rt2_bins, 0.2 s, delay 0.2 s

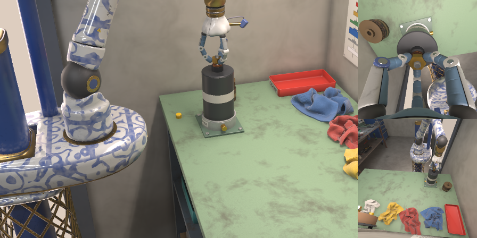R 500 186 254, 0 0 -100, -68 -73 0, 28, tips 0 -22 146, 19 10 146, -19 10 146. Base. Camera 115 -1351 926, 14 86 -49, 98 -19 -7

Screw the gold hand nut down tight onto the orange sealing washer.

0 128 128 128 128 128 128 193 128 125 128 130 129 128 125 130 128 128 128 128
